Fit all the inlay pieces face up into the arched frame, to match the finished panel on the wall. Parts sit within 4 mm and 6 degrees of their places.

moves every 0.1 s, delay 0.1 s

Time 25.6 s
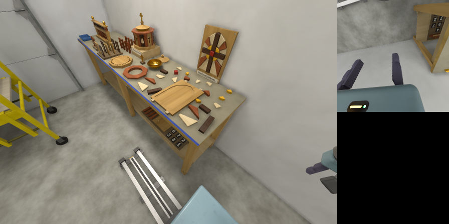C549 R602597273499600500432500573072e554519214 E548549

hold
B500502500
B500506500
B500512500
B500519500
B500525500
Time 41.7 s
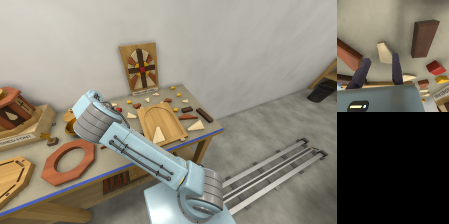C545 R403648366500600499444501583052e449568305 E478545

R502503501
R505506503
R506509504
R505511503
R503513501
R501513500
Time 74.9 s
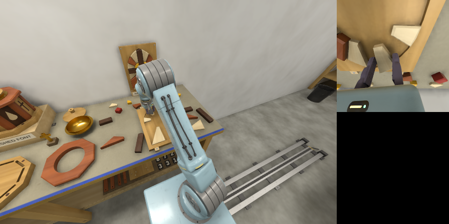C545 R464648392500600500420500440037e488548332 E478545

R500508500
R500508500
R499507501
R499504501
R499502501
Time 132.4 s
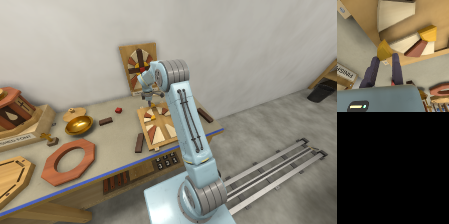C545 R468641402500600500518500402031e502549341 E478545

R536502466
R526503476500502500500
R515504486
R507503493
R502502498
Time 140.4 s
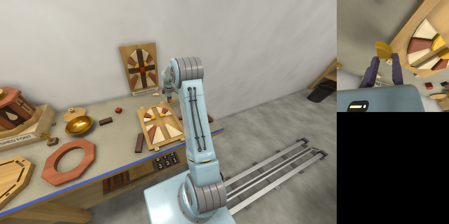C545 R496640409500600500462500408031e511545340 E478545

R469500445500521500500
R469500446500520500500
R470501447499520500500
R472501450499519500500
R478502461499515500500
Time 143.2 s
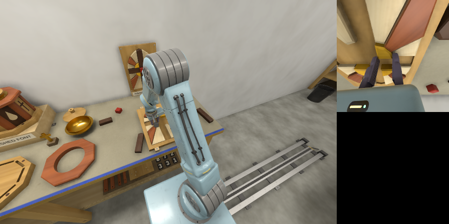C545 R474650370500600499418499443031e497537322 E478545

hold
R500500500
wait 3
R500498499
R499494499
R499490499
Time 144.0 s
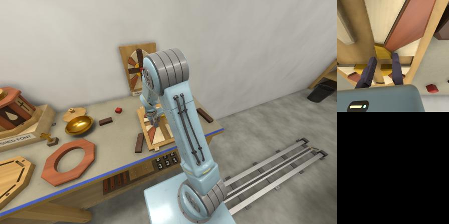C545 R473649369500600499418499443037e497537321 E478545

R499488498500501500507
R495492493500504500500
R490496486500507500500
R483499475500512500500
R478500465500517500500
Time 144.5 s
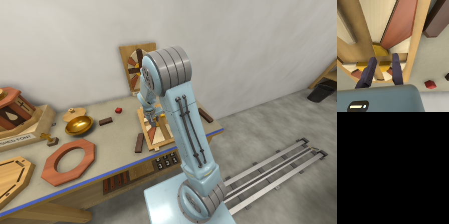C545 R471645366500600499415499448037e497535317 E478545

R473500459500520500500
R472500457500521500500
R473501458500521500500
R476501462500519500500
R481503472499514500500
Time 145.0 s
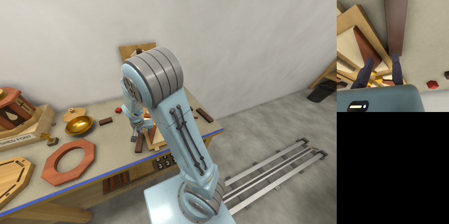C545 R456645342500600500401500486044e489532300 E478545

R488504481499509500500
R494504491500505500500e493502493
Re495501496
R499501500
hold
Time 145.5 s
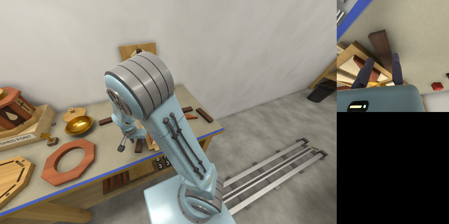C545 R452647335500600500400500498044e486533297 E478545

R500500500
hold
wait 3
R501502501
R502504503
R503507504
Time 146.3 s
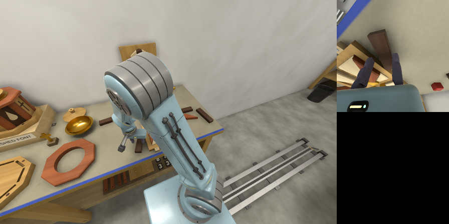C545 R452648336500600499400500498044e485533298 E478545

R503509503
R501510502
R500510501
R500507500
R500504500
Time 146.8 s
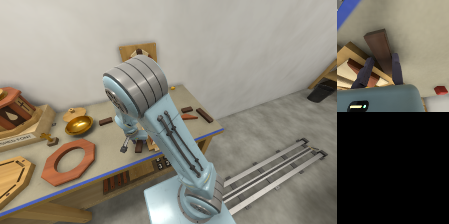C545 R453652337500600499400500498044e483535300 E478545

hold
R500501500500500500460
R500500500500500500460
R500500500500500500460
hold
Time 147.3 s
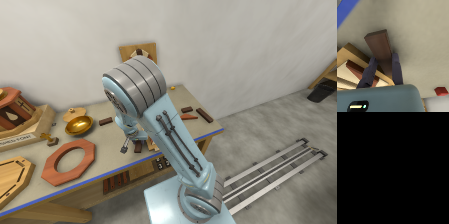C545 R453653337500600499400500498034e482535301 E478545

hold
hold
R500499500
R500496500
R500491500
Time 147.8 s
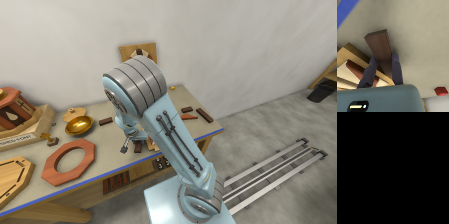C545 R453653337500600499400500498034e483535301 E478545

R500482500
R501475502
R504476509500498500500
R507483520500497500500
R512492534500494500500
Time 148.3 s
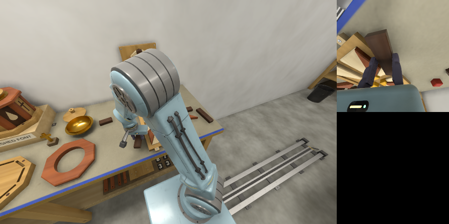C545 R454643340500600499400500496034e489531298 E478545

R516497546500491500500
R519500553500490500500
R520500557500490500500
R521500559500489499500
R521500557500489500500
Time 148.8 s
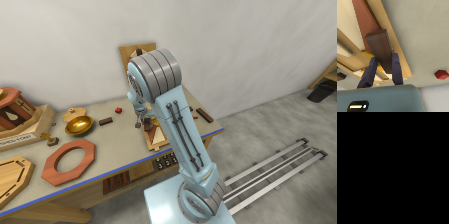C545 R464641370500600499403500477034e491537315 E478545

R520500556501489500500
R518501550501491500500
R513503538500493500500
R509504525500495500500
R505503513
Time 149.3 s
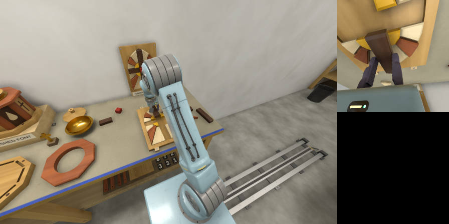C545 R472642393500600499408500462034e494544331 E478545

hold
hold
hold
R500500500
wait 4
R500500500502500501500
R500500499503500501500
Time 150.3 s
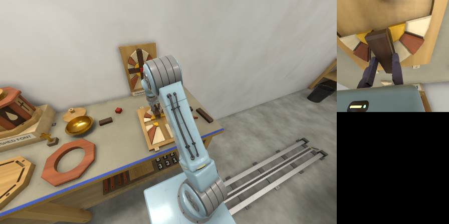C545 R472643394500600499408500462034e494545331 E478545

R500500499503500501500
R500501499503500501500
R501503499
R500505499
R500507500
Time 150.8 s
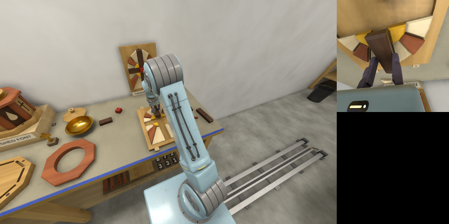C545 R473644394498600504408500462034e494544331 E478545

R500507500
R500506500
R500506500
R500506500
R500506500
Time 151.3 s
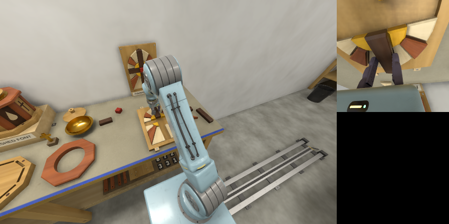C545 R473647394498600504408500462034e494545332 E478545

R500505501
R499503501
R499502501
R499501501500499500510
R499500501500499500507
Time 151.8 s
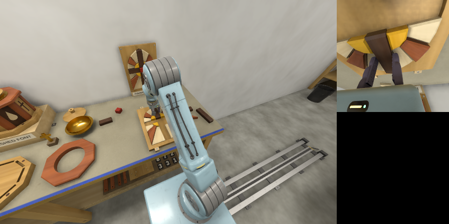C545 R472649394498600504408500462034e493546333 E478545

R500500501500500500500
R500500500
hold
hold
R499498500
R499495502
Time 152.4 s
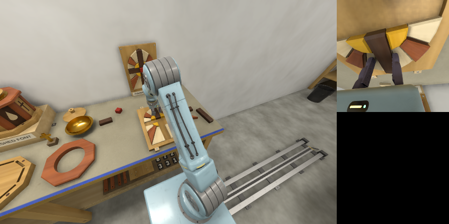C545 R472649394498600504408500461041e493546333 E478545

R498490509501501501500
R497488519503501501525
R496492532505501501500
R494497544505502502500
R493499554506502502500
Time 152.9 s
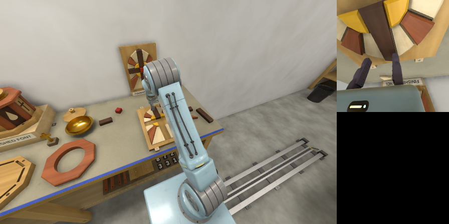C545 R470645405497600509407500463057e493548335 E478545

R492499556507502503500
R491500557508503503500
R492501557508503503500
R492502554507502503500
R494504549507502503500
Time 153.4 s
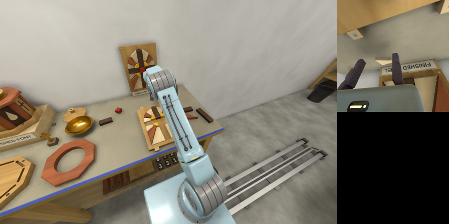C545 R466645436493597522406500467066e491564350 E478545

R495507538506502502500
R497509525
R498508513502501501500
R499505505
R499501501
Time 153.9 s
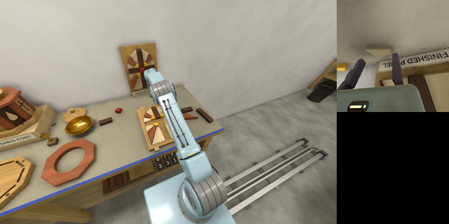C545 R464649451491595528405500469066e491581360 E478545

hold
hold
hold
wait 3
R500502503497500499500
R500505505494500498500
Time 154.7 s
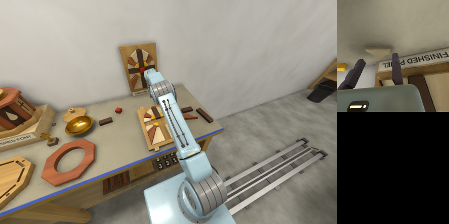C545 R463649452491596527405500470066e491583362 E478545

R500508506493500498500
R500508505494500498500
R500509503
R499510500
R499506499
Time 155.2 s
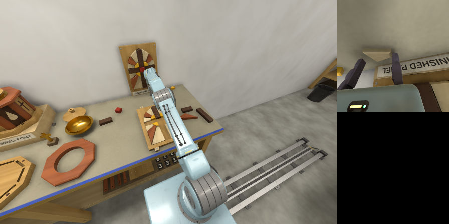C545 R464653454494598519405500470066e492596366 E478545

R499504500500500500484
hold
R500500500
hold
hold
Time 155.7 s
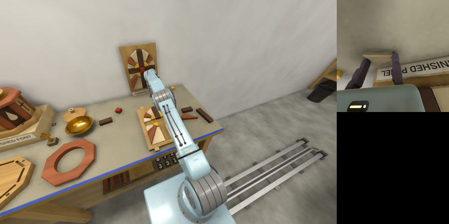C545 R463654454494598519405500470053e491596367 E478545

R500496500
R501491498500500500496
R505481490
R508475481500501500500
R511478474500502500500
R514487470499502500500
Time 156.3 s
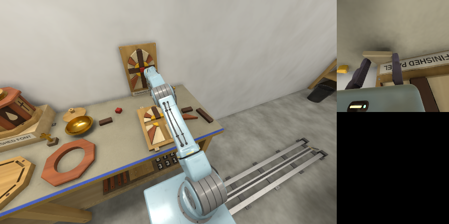C545 R465647449494598519405500470052e492584362 E478545

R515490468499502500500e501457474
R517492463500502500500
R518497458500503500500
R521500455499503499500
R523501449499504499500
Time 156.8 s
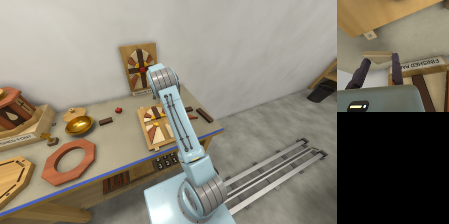C545 R474642430494598520403499475052e494559348 E478545

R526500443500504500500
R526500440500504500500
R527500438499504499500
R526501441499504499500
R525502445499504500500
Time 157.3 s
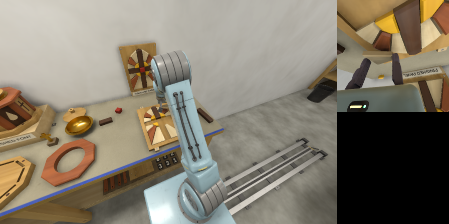C545 R488642399496598520402500482052e501539328 E478545

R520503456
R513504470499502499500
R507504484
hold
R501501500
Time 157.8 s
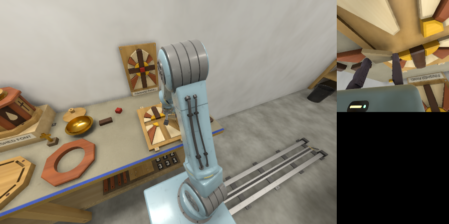C545 R497643379498598520401500487051e506531316 E478545

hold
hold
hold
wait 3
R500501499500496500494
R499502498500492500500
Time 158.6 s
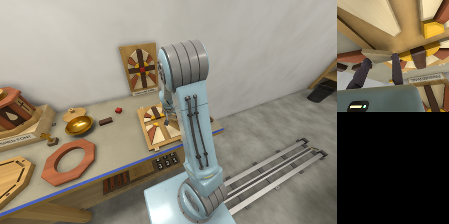C545 R497644379498598520401500486051e507532317 E478545

R499502498501491499500
R499503498501492499500
R499506498
R499508499
R500509500
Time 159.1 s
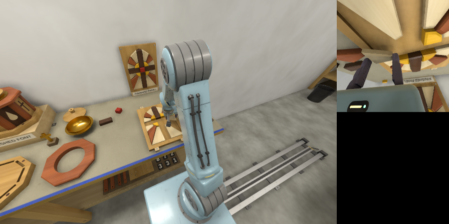C545 R497645378496598520404501474051e508532318 E478545

R500509500
R500509500
R500509500500499500500
R500506500
R501503500500500500500
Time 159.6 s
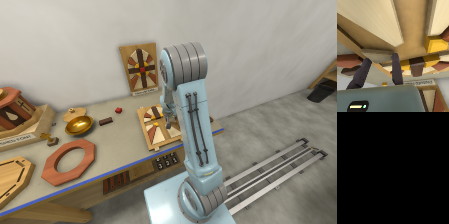C545 R497650378496598520404501473051e507534321 E478545

R501502500
R501501501500500500510
R500501501500500500508
hold
R500500500
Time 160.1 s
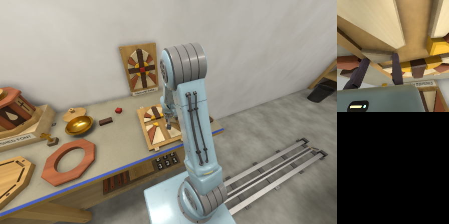C545 R497652378496598520404501473059e507534322 E478545

hold
hold
R499497500
R499493500
R500487500500502500500
R503484502499506501500
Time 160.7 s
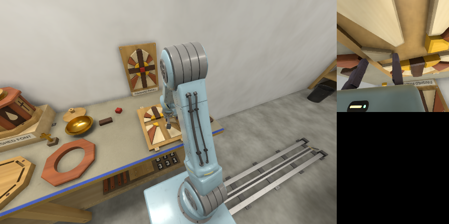C545 R497649378496598520403501475059e507533320 E478545

R509487506497515503500
R516493510496525504500
R521498514495535505500
R524500516494541505500
R526500518493544505500
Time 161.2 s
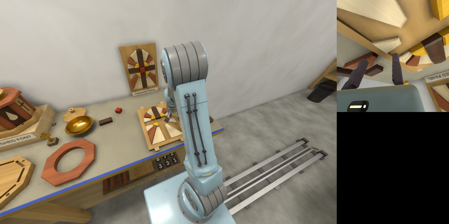C545 R504645383497599515402494518059e508533320 E478545

R526500518493544505500
R526501517494544503500
R526501517494544502500e487516519
R525501517495542501500
R523502515495539500500
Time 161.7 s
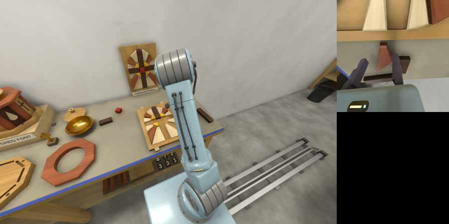C545 R520645394499600503456497590059e501542332 E478545

R517505511497529500500
R511506508498519500500
R506505504499510500500
hold
hold
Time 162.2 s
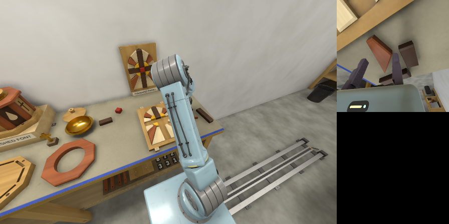C545 R525647397500600499488501599059e499547338 E478545

R500501499
hold
R500500500
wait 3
R503502500
R505504500
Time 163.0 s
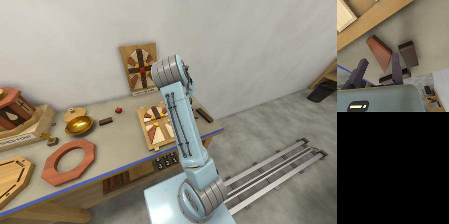C545 R526648397500600499488501599059e500547338 E478545

R506506501
R506507501
R504508500
R501509500
R500507500
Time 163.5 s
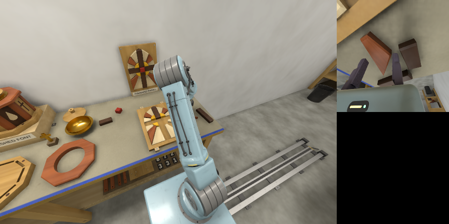C545 R528652398500600499488501599059e501549341 E478545

R500505500500500500483
hold
hold
hold
hold
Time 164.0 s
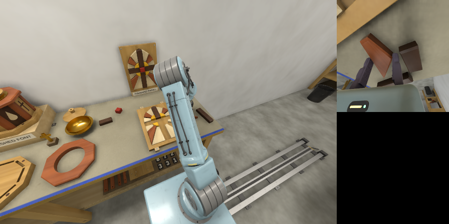C545 R528653397500600499488501599045e501550341 E478545

hold
R500499500500500500495
R500496500
R500491499
R498482497500503500500
R495475493500507500500
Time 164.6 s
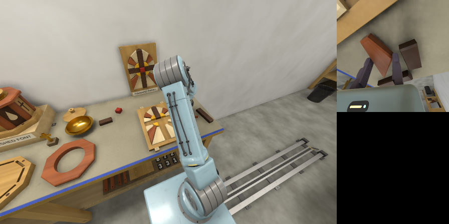C545 R528649397500600499490501599045e500547339 E478545

R487478482500517500500
R479484470500529500500
R473493461500536500500
R472500460500538500500
R477505467499532500500
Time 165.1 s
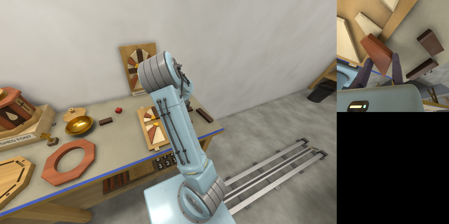C545 R517642381500600500542500591045e489541322 E478545

R484507476499523500500
R492506488500512500500
R497504496500504500500
hold
hold
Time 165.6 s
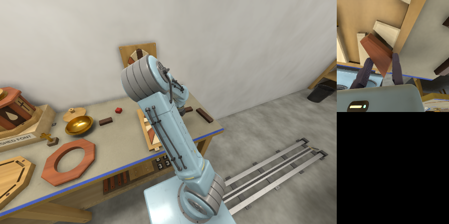C545 R512645374500600499561501579045e484541318 E478545

R499500500500500500500
hold
R500500500
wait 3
R499501500
R499503501500499500500
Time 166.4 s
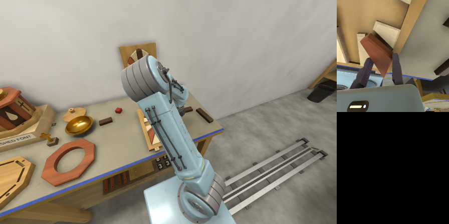C545 R512645374500600499561501579045e484541318 E478545

R499504501
R500505500
R500506500
R500506500
R500505500
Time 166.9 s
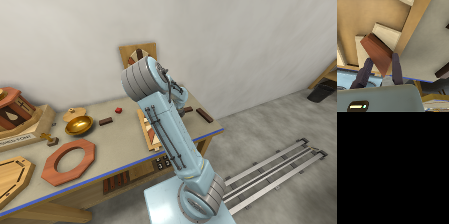C545 R512648374500600499560501580045e483543320 E478545

R500505500
R500504500
R501503500
R501502500
R501501500500500500510
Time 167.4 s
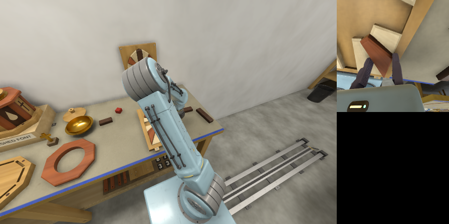C545 R512650374500600499560501580045e483544321 E478545

R501500500500500500507
hold
hold
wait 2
R500497501
R501493504500499500500
